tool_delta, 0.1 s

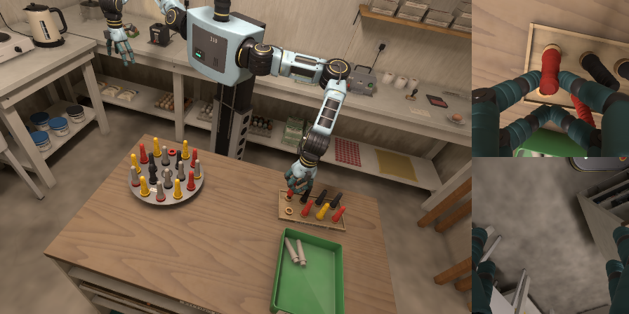R -457 561 1154, 0 100 0, 76 0 -65, 112, tips 19 -66 131, 19 66 131, -19 66 131, -19 -66 131. L 320 718 601, 0 100 0, 100 0 5, 10, tips 19 12 129, 19 -14 130, -19 -5 127, -19 5 127. Base. Camera 829, 9 70 71, 99 -13 0

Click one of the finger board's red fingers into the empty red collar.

R500500500500500500500 L516458464499501509490t500476487i500536475m500528479r500472479 B500500500
